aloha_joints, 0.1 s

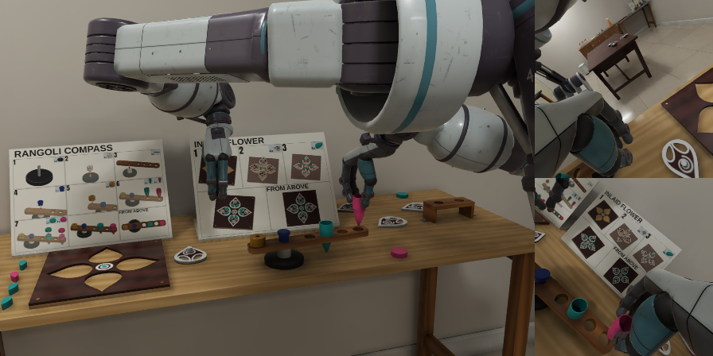R joints 69 33 -65 128 23 -92 59, 581 13 148, 5 -2 -100, 97 26 4, 25, tips 22 36 153, 34 80 154, 9 82 154. L joints 113 50 -105 85 112 -106 -146, 650 370 176, 0 0 -100, 100 0 0, 8, tips 21 -44 153, 34 -72 155, 9 -72 154. Torso joints 477. Base. Camera -558 493 514, 95 -20 -25, -21 -98 -2
[1.976, 0.881, -1.834, 1.481, 1.952, -1.845, -2.543, 0.07, 0.021, -0.044, 0.153, 0.034, -0.072, 0.155, 0.009, -0.072, 0.154, 1.205, 0.582, -1.138, 2.235, 0.398, -1.602, 1.029, 0.21, 0.022, 0.036, 0.153, 0.034, 0.080, 0.154, 0.009, 0.082, 0.154, 0.477, 0.000, 0.000, 0.000]

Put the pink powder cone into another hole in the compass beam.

[1.976, 0.881, -1.834, 1.482, 1.952, -1.845, -2.542, 0.07, 0.021, -0.044, 0.153, 0.034, -0.072, 0.155, 0.009, -0.072, 0.155, 1.201, 0.570, -1.149, 2.212, 0.397, -1.607, 1.021, 0.08, 0.024, 0.057, 0.147, 0.033, 0.071, 0.151, 0.008, 0.071, 0.150, 0.477, 0.000, 0.000, 0.000]
